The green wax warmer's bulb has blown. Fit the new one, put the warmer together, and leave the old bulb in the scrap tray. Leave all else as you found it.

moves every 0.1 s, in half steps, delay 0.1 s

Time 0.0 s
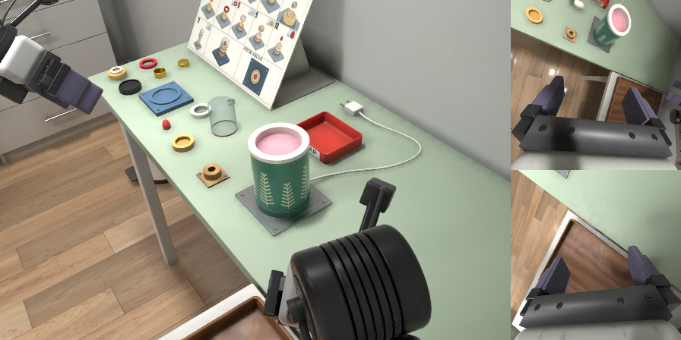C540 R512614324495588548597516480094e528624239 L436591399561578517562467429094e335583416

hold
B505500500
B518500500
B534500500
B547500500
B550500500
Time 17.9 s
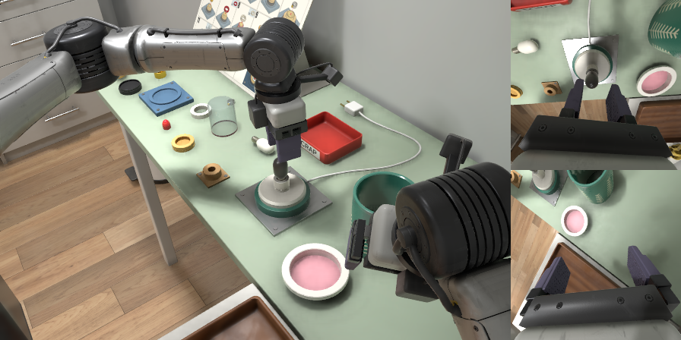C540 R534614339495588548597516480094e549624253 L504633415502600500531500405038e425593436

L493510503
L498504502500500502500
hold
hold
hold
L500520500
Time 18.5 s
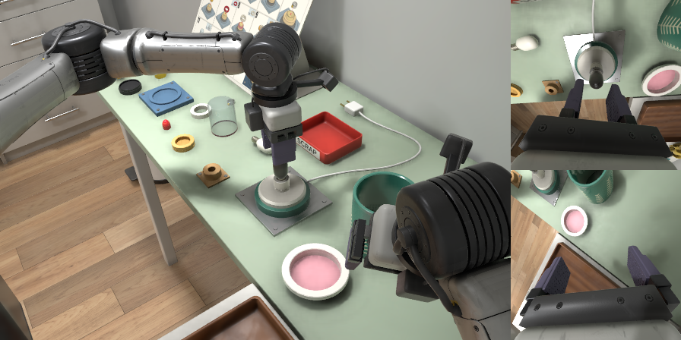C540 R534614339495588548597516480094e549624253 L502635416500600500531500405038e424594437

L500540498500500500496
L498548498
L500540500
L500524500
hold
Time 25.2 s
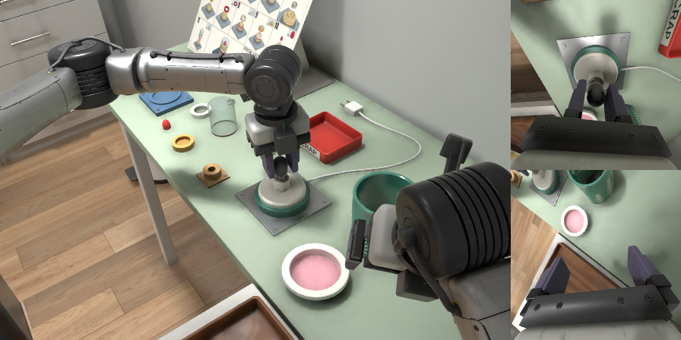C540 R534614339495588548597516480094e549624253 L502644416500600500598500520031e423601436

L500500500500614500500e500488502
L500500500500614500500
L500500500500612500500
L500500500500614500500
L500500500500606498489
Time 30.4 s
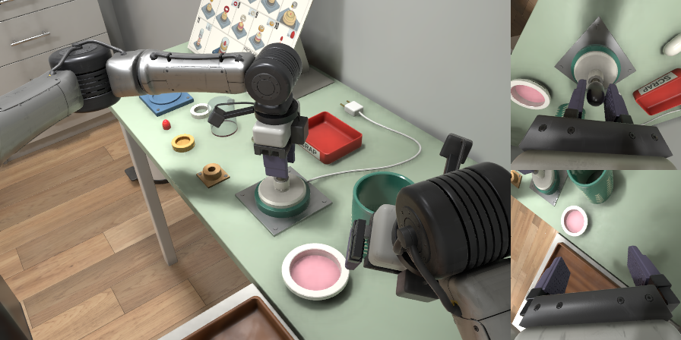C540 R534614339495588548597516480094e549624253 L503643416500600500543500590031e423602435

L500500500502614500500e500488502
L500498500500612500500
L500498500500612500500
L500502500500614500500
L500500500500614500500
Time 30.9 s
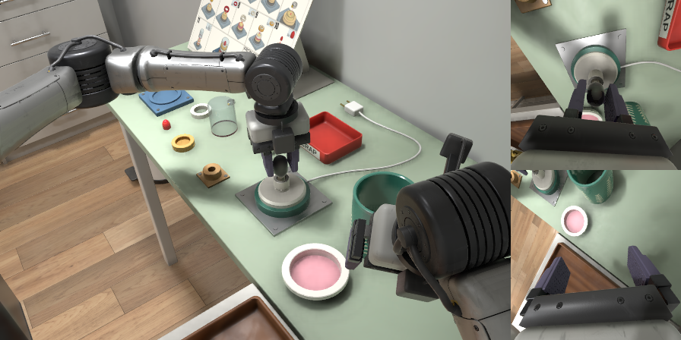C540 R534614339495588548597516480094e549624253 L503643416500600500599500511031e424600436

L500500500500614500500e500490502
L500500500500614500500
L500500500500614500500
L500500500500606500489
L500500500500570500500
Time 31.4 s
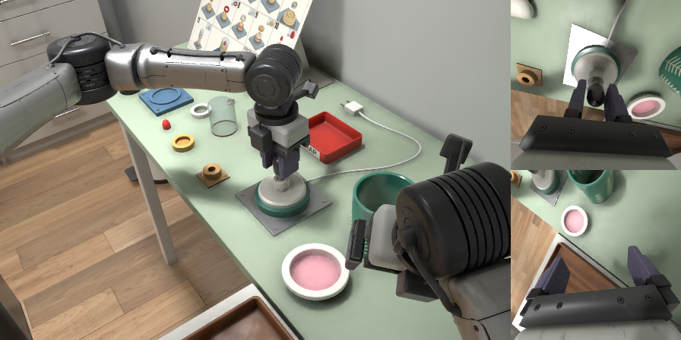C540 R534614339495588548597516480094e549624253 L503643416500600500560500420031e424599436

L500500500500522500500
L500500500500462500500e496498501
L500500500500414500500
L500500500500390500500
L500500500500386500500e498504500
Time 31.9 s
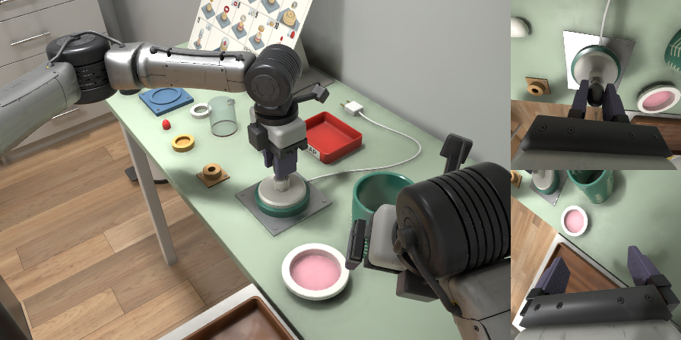C540 R534614339495588548597516480094e549624253 L503643416500600500559500419025e424598436

L500500500500386500493
L500500500500386500504
L500500500500386500500
L500498500500386500500e498504500
L500498500500386500500
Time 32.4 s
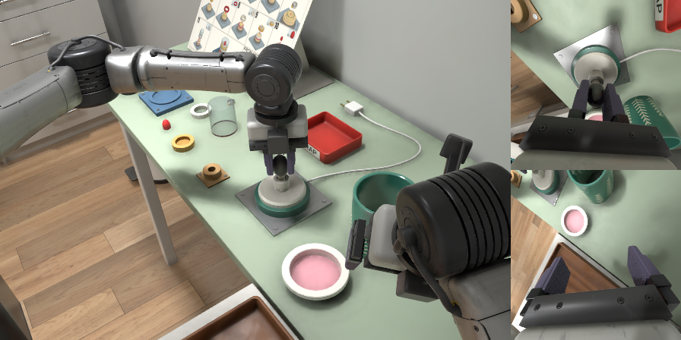C540 R534614339495588548597516480094e549624253 L502643416500600500600500509024e424600436

L500498500500386500500
L500498500500386500500
L500496500500386500500e500502500
L500496500500386500500
L500496500500386500500
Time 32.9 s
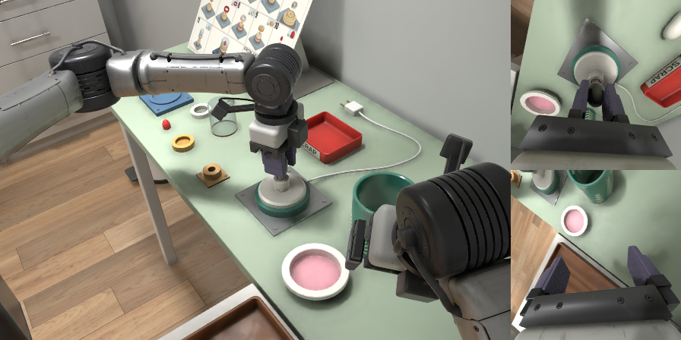C540 R534614338495588548597516480094e549624253 L502643416500600500543500590024e424602435

L500496500500386500500
L500496500500386500500
L500496500500386500500
L500496500500386500500e498504500
L500496500500386500500
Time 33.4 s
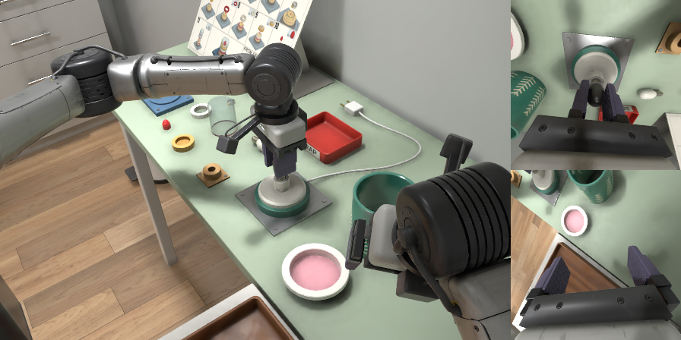C540 R534614339495588548597516480094e549624253 L502643416500600500444500583024e424605435

L500496500500386500500
L500496500500386500500
L500496500500386500500e500506498
L500496500500386500500
L500496500500394500500
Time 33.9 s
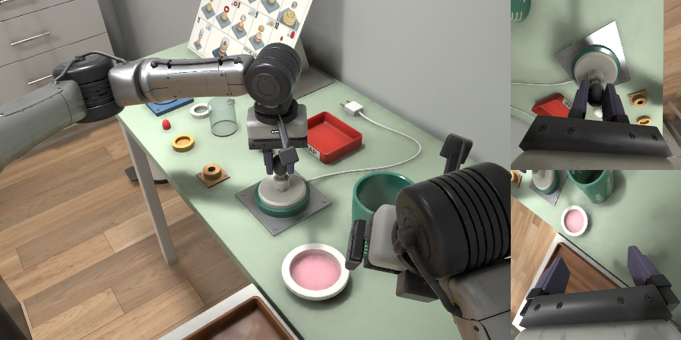C540 R534614338495588548597516480094e549624253 L503643416500600500400500495024e424607434

L500496500500432500500
L500496500500474500500
hold
hold
L500498500500498500510
L500498500500504500507
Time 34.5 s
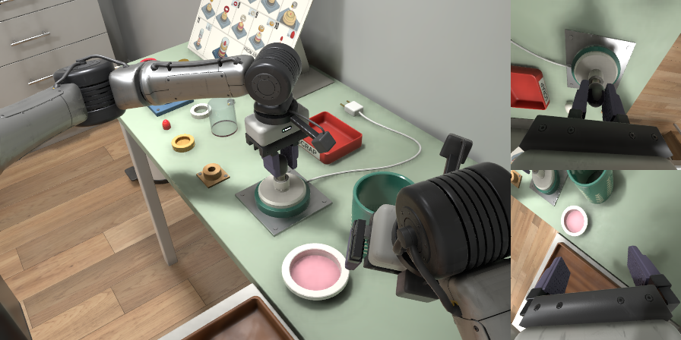C540 R534614339495588548597516480094e549624253 L503643416500600500415500447024e424609434

L500498500500544500500
L500498500500586500500
L500500500500608500500e501484504
L500502500500612500500
L500500502500614500500
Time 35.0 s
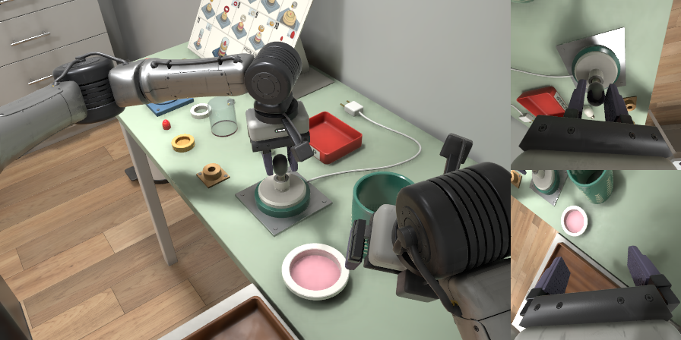C540 R534614339495588548597516480094e549624253 L503642415500600500400500494031e424607434

L498500500500614500500
L500500500500614500500
L500500500500614500500e497486504
L500500500500614500500
L500500500502614500500
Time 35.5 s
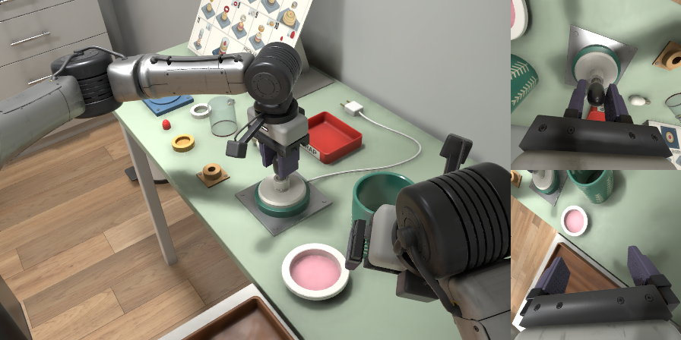C540 R534614338495588548597516480094e549624253 L503642415500600500444500583031e424604435

L500500500500614500500
L500500500500614500500
L500502500500614500500e500490502
L500500500500614500500
L500500500500614500500
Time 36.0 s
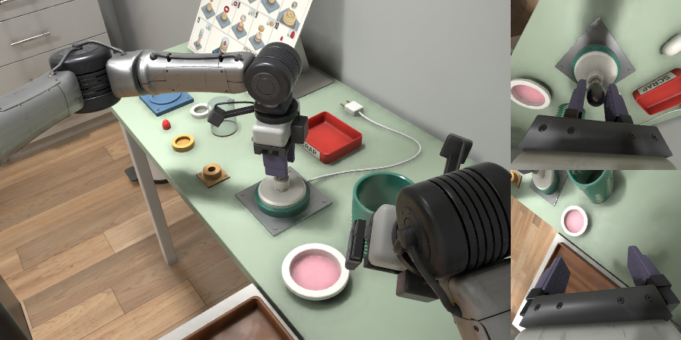C540 R534614339495588548597516480094e549624253 L503643416500600500542500591031e424602435

L500500500500612500500
L500500500500612500500e500488502
L500500500500614498500
L500500500500614498500
L500500500500614500500
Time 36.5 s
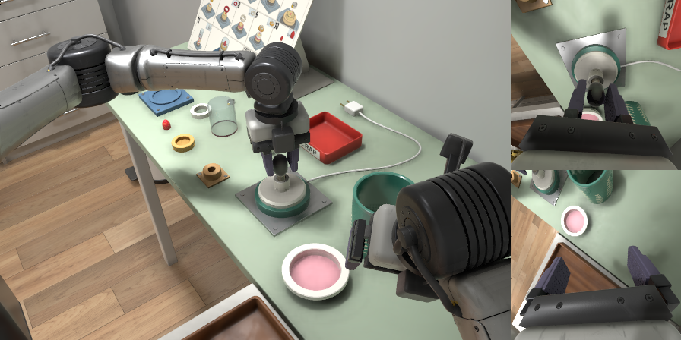C540 R534614339495588548597516480094e549624253 L503643416500600500599500510031e423600436

L500500500500614500500
L500500500500614500500e500490502
L500500500502614500500
L500500500502606500489
L500500500500570500500
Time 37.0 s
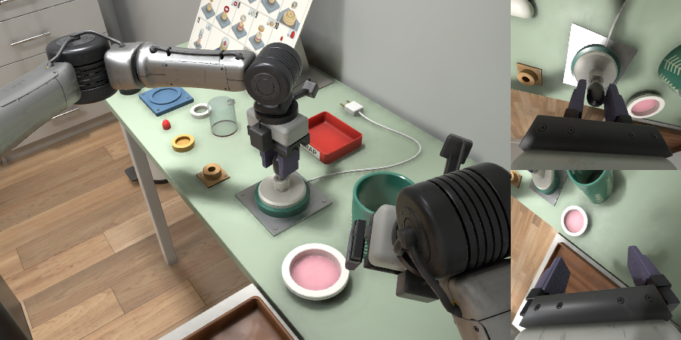C540 R534614339495588548597516480094e549624253 L502643416500600500560500420031e424598436

L500500500498522500500
L500500500500460500500
L500500500500412500500e500500500
L500500500500390500500
L500500500500386500500
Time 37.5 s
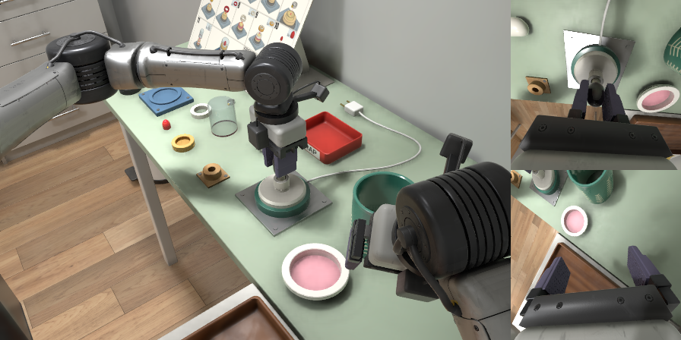C540 R534614339495588548597516480094e549624253 L503643416500600500559500419025e423598436

L500500500500388500493
L500500500500386500504
L500498500500386500500e500502500
L500498500500386500500
L500496500500386500500
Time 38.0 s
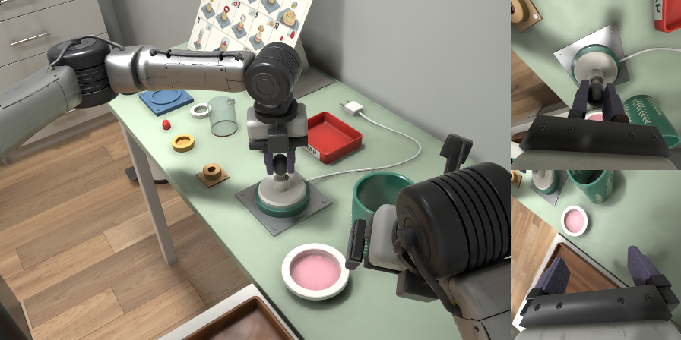C540 R534614339495588548597516480094e549624253 L503642416500600500600500509024e423600436

L500496500500386500500
L500494500500386500500
L500494500500386500500e498502500
L500494500498386500500
L500494500498386500500
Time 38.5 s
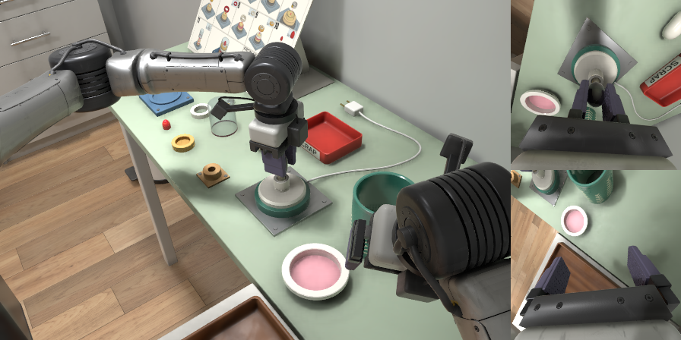C540 R534614338495588548597516480094e549624253 L503642416500600500543500590024e424602435

L500494500500386500500
L500494500500386500500e500502500
L500494500498386500500
L500494500498386500500
L500494500500386500500
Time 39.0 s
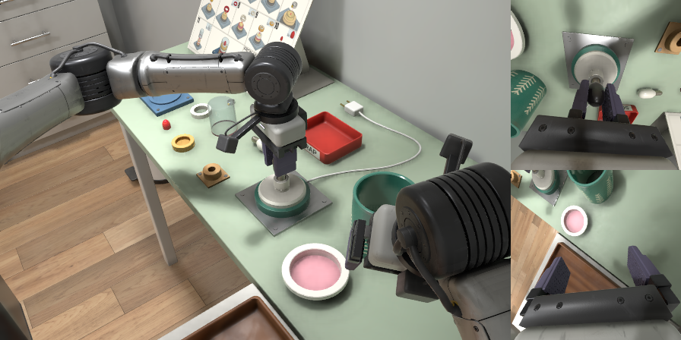C540 R534614339495588548597516480094e549624253 L503642416500600500445500583024e424604435

L500494500500386500500
L500494500498386500500e500506498
L500494500500386500500
L500494500500388500500
L500494500500394500500
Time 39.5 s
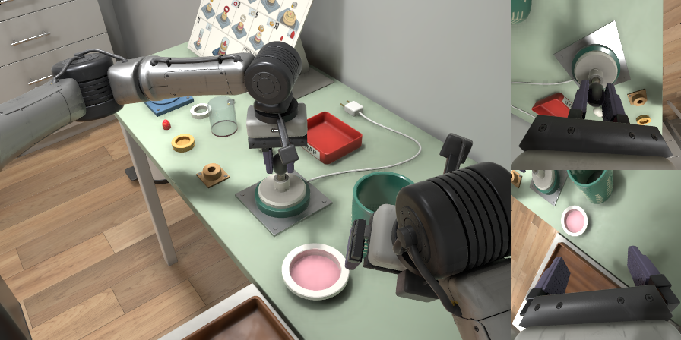C540 R534614339495588548597516480094e549624253 L503642416500600500400500495024e424606434

L500502500500432500500e498504500
L500502500500474500500
hold
hold
L500480500500514500500
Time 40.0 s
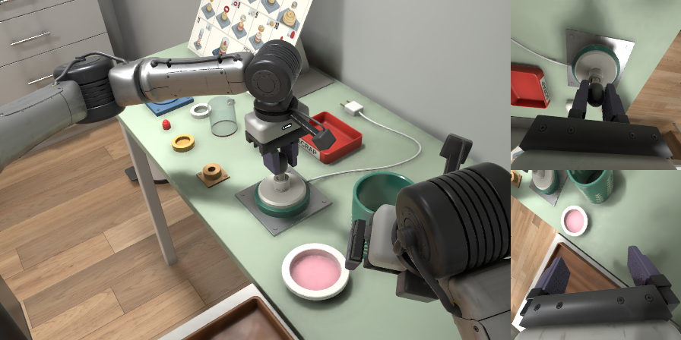C540 R534614339495588548597516480094e549624253 L503641416500600500415500447024e424607434

L500464502502532500500
L506462511506562501500
L513474524510588503500
L519486535509604505500
L524498544509606507500e514476500
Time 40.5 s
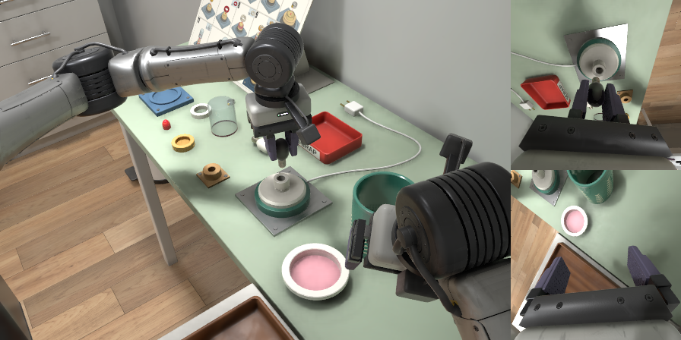C540 R534614339495588548597516480094e549624253 L504635418500600504401500485024e426603435

L527504550511608508500e518478499
L529504553511608510500e514480498
L529506551510606512500e519480497
L529506551510606514500
L527506550510608516500
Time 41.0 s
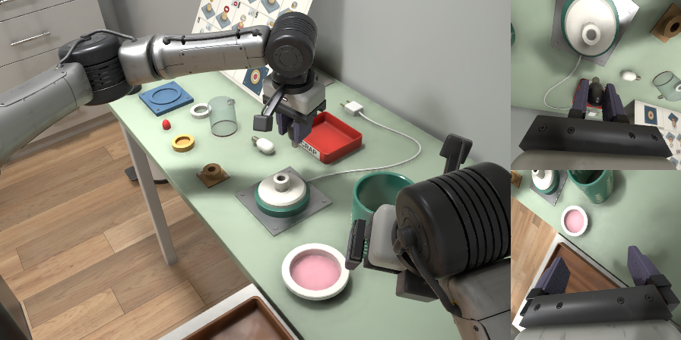C540 R534614339495588548597516480094e549624253 L511635431500599513432490573024e430598434

L527506552510608518500
L527506552511606520500
L529506551511606522500
L529508551511606524500e532484489
L529510549510606526500e528480488
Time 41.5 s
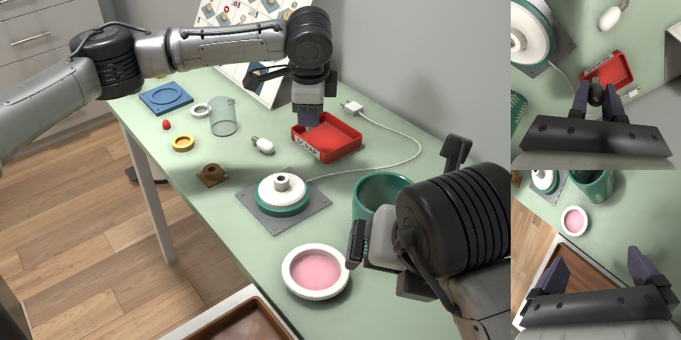C540 R534614339495588548597516480094e549624253 L518637445500598522523479595024e437594432

L527512550510604528500
L526516546510602530500
L522516540510592528500
L519516533508580525500
L512514526507560519500
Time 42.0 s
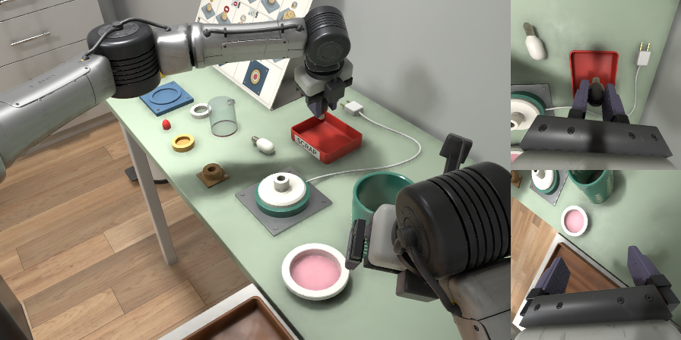C540 R534614339495588548597516480094e549624254 L525640457499595530593489536024e445592428

L508512517504540513500
L505508509503524508500
L503506505501514504500
L502502502
hold
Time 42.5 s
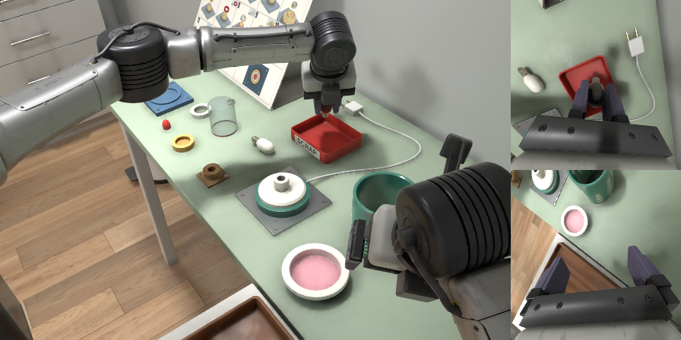C540 R534614339495588548597516480094e549624254 L527643461500594534600500502024e448593426

hold
hold
L500514500500500502508
L498528502
L498538500500500500500
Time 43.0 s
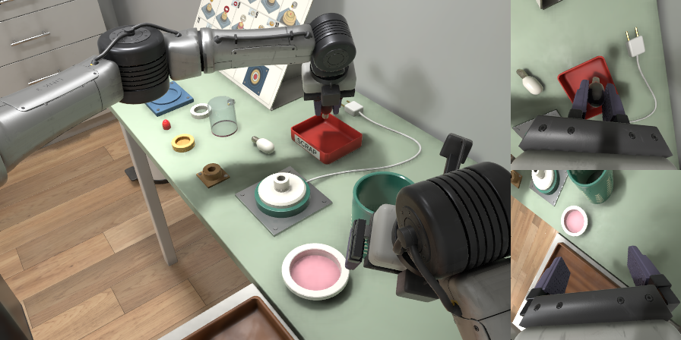C540 R534614339495588548597516480094e549624254 L527645461499594534600500501024e449593426

L498538500
L500532502e503508496
L500524500
L501514492
L499512482
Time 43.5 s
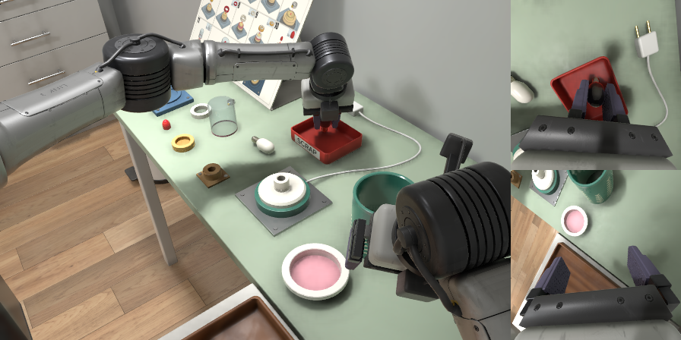C540 R534614339495588548597516480094e549624253 L527653461500594534600500501025e449596425

L499514478
L499518478
L499520480498500500508
L499522482
L500522486
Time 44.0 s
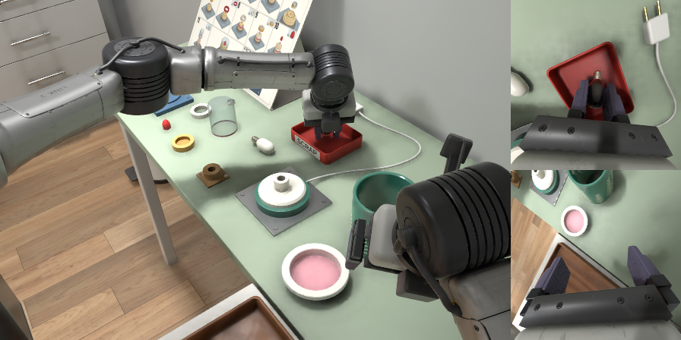C540 R534614339495588548597516480094e549624253 L527656456500594534600499501026e448598425

L499520490500500502510
L499514494500500502506
hold
hold
hold
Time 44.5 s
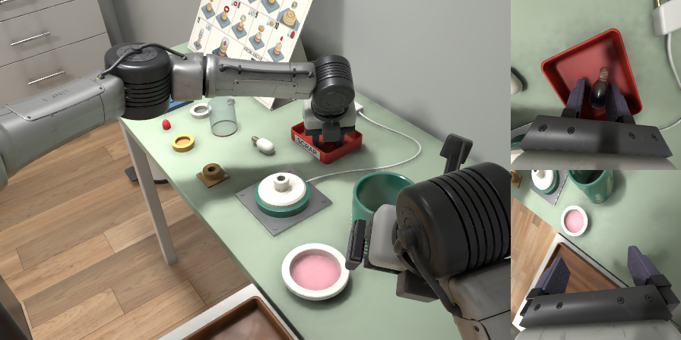C540 R534614339495588548597516480094e549624253 L527660454499594534600500501036e448600425

hold
hold
hold
L500474500
L496448501500496500500
L475432502504474503503
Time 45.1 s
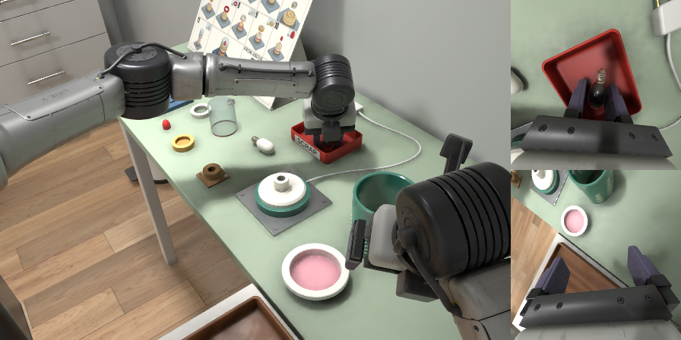C540 R534614338495588548597516480094e549624253 L527658454499594534600500501032e448599425

L447436502507448507504
L415456500509436507500
L393484498511436508506e441486532
L391502500515442506500
L407508498515452506500
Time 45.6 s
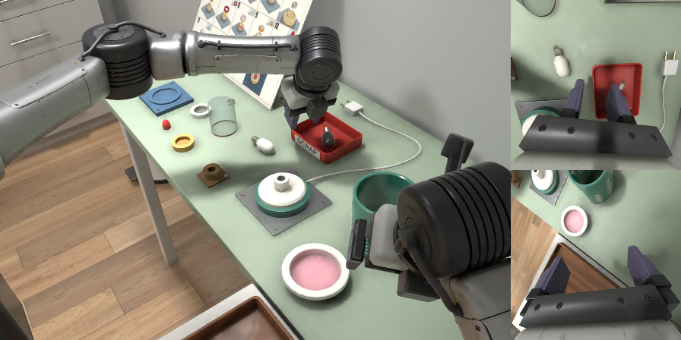C540 R534614339495588548597516480094e549624253 L511645455481591536591503541038e439593431

L434514498511464506500
L458514500508476503500
L476510500506486503500
L486506500502492502500
hold
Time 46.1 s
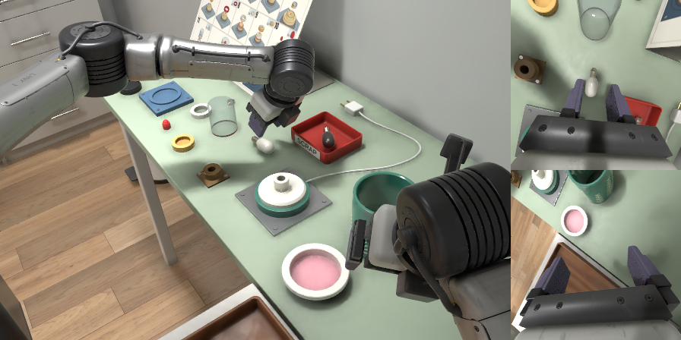C540 R534614339495588548597516480094e549624253 L495647454467587537575500566038e430594435

hold
L500502500
hold
hold
hold
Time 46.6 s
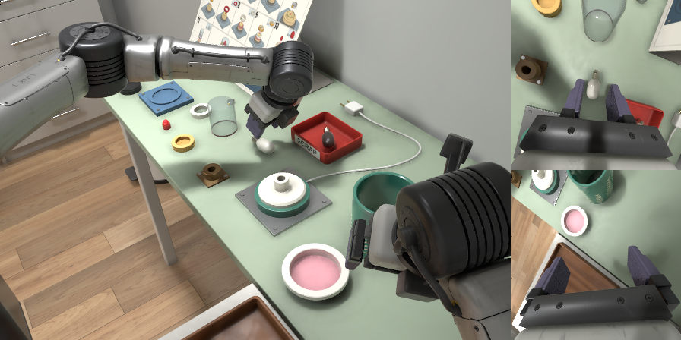C540 R534614339495588548597516480094e549624253 L494648454466587537574501567038e430594435

L500516502
L500534502
L500542500
L500540500
L500538500
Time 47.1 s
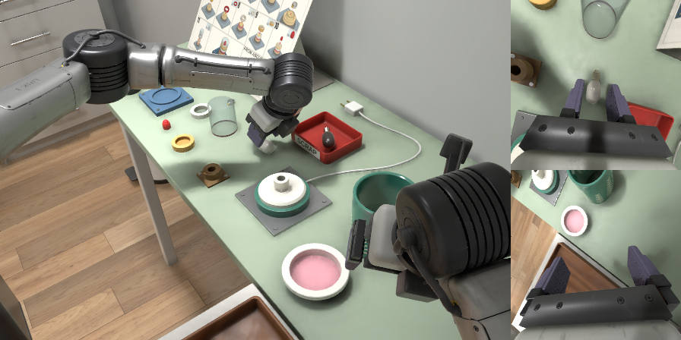C540 R534614339495588548597516480094e549624253 L494654455466587537574501567038e430597434

L500530502
L500518500502502498500
L500506500
L500500500500500500500
L500500500500500500483
